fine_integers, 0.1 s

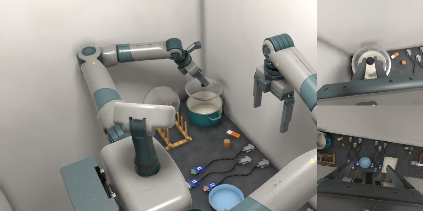R 508 64 432, 0 0 -100, 0 -100 0, 128. L 553 579 216, 52 0 -85, 0 -100 0, 29. Camera -152 -688 1337, 27 71 -65, 90 -42 -9
50775,6414,43174,31392,-1,-35,12800,55339,57856,21645,30251,62,8469,2936

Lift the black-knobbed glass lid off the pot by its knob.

50790,6383,46029,31408,-9,-23,12800,55373,57786,24534,30245,68,8499,31
